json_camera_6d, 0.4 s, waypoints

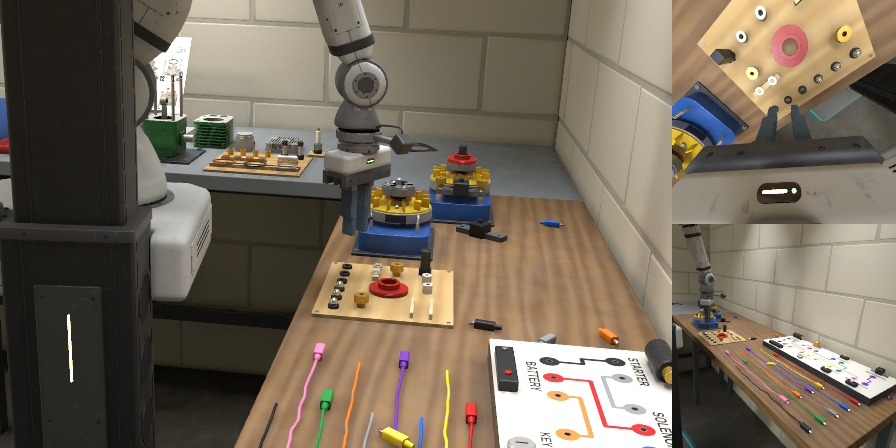R 30 2 1372, -3 96 29, -64 20 -74, 20. Base. Camera 473, 4 -96 -28
{"arm": {"position": [0.030, 0.002, 1.372], "rotation": [0.769, 0.210, -0.604, -0.639, 0.202, -0.742], "gripper": 0.020}, "base": [0.000, 0.000, 0.000]}

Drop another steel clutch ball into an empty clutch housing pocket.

{"arm": {"position": [0.007, 0.055, 1.316], "rotation": [0.781, 0.210, -0.588, -0.623, 0.199, -0.757], "gripper": 0.020}, "base": [0.000, 0.000, 0.000]}
